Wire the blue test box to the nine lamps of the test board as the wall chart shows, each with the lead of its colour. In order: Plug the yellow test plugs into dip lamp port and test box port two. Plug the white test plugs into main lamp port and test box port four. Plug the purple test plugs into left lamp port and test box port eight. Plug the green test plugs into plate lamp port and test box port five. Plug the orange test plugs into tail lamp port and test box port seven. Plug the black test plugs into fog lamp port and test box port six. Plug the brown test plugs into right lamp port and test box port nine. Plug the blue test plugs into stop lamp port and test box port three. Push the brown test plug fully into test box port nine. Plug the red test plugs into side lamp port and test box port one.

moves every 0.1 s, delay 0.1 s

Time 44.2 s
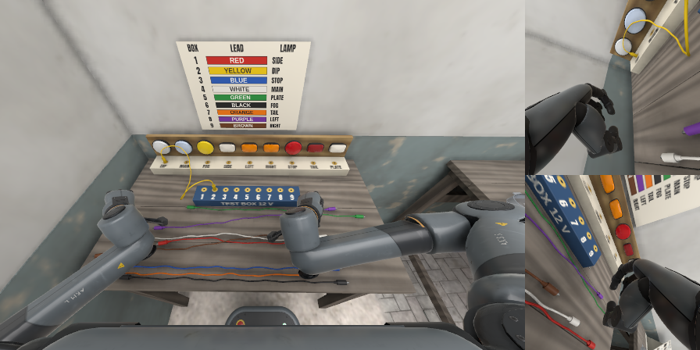C549 R541628319555583507503490599010t517527608i526565609m506544575r487540567e604578285 L386629321439579504532529410011t517473607i526435609m506456575r487459566e381589218 E500549

R517516490502504490500e469449538 L500516488494504507500
R519524487503505489500e456462537 L500525484493506509500
R521532487504505488500e450481532 L500534482492507510500
R517532492503503490500e462499520 L500534487494505507500
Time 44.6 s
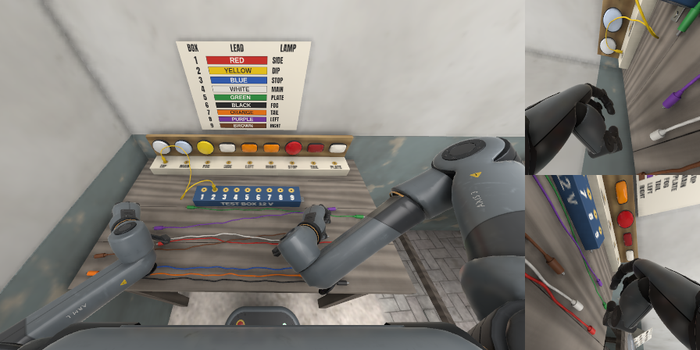C549 R549638314568573508506483598010t517527608i526565609m506544575r487540567e591557302 L386638315430571501521523405011t517473607i526435609m506456575r487459566e381586216 E500549

R510528496501502494500e476512509 L500529493497503504500
R505522497e488511504 L501521497
R502514498500500499500 L501513499
R500506499 L500506499500500500500
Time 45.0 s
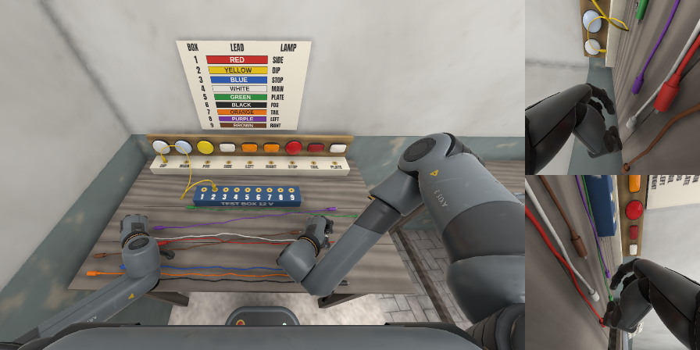C549 R553648312573567508507481598010t517527608i526565609m506544575r487540567e579559307 L386649312426567501516520403011t517473607i526435609m506456575r487459566e382588215 E500549

hold
hold
hold
hold
R499503500t500503500i500498500 L500502500500498500500t500497500i500503500
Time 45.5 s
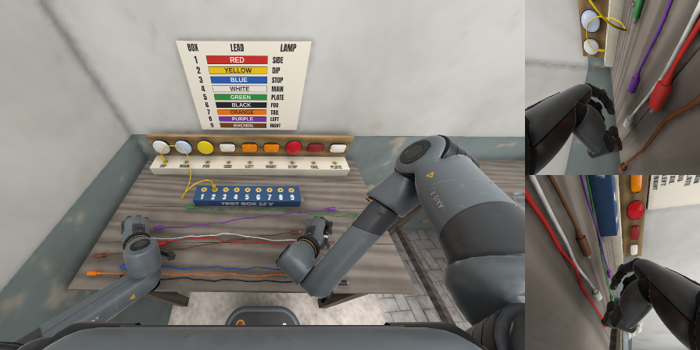C549 R553649312574567508507481598010t517527608i526565609m506544575r487540567e579560307 L386650312426567501516520403011t517473607i526435609m506456575r487459566e382589215 E500549

R498506499500499500500t501504498i500496498m500500499r500500499 L500505500499496500500t501495498i500504498m500500499r500500499
R497509499500498500500t500502500i500498500m500500499r500499500 L501509500499493500500t500498500i500502500m500500501r500501500
R496511500500498500500t501503498i500496498r500500499 L502512499500492500500t500496498i499504498m500500499
R498512499t501508497i500492496m500500497r500500497 L501513500500494500500t501491497i499509496m500500497r500500497
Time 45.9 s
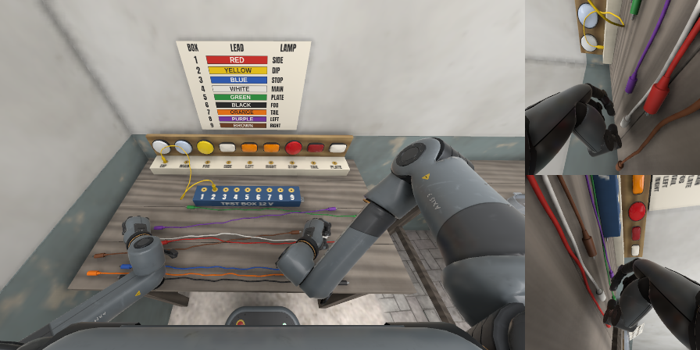C549 R552651311574567509506481598006t518530607i525562608m506544574r487540566e577562307 L386652311426567496522519404006t518469607i525438608m506456574r487459566e384593217 E500549

R500511497t500499500i500499500m500500501r500501500 L500512501500497500500t500501500i500501500m500500501r500500501
R501509497i500504502r500500501 L500509503t499504502i500496502m500500501r500500501
R501508496t500495503r500500502 L499509503t500506503i500494503m500500502
R500505497t499498501 L499505504
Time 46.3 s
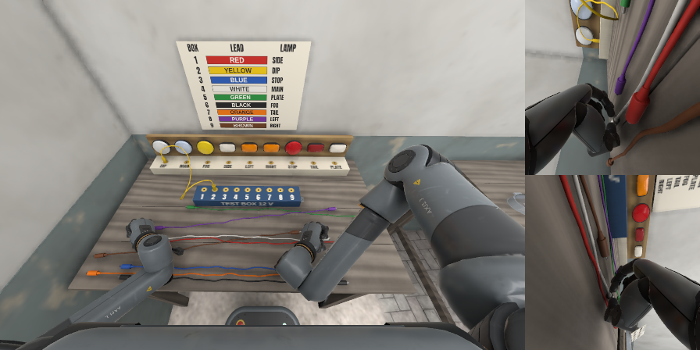C549 R552656311574567510505480598003t518532606i525560608m506544574r487540566e576566307 L386657312426567492527519406003t517468606i525440607m506456574r487460566e387598219 E500549

L500503502t500501501i500499501
R500503499 L500503501
Lt501500500
Ri500499501
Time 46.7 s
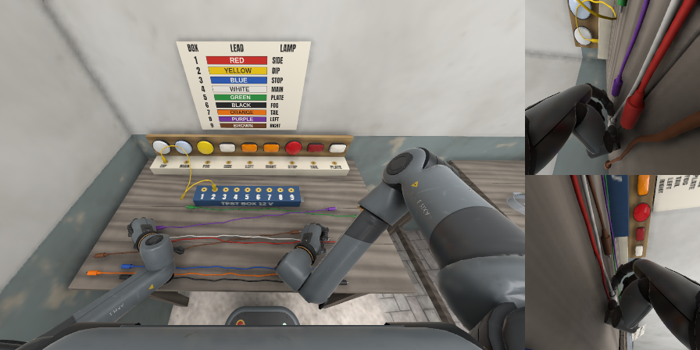C549 R552657310573567510505480598007t517530607i525564608m506544575r487540566e575567307 L386658313426567492527519406007t516470608i525438608m506456575r487460567e388598220 E500549

Rt501500500 Li500498501
Lt502499501i500498502
Rt501502501i500498501 Lt502498501i500500502
Rt500504500i499495500 Lt501495500i500504501
